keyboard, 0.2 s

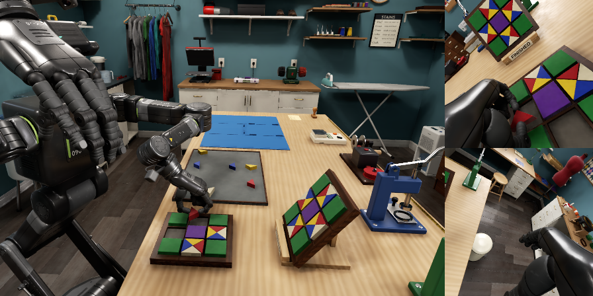R -175 122 336, 0 100 0, 91 0 -42, 96, tips 15 -12 123, 21 106 124, 4 106 125, -13 107 122, -28 104 102. L -72 493 725, 5 100 0, -100 5 4, 11, tips 17 -28 107, 18 -64 108, 7 -44 69, -10 -41 62, -22 -40 56. Camera 540, 1 36 93, 100 -2 0

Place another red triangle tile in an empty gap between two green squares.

L> f8 q1 j1 x4
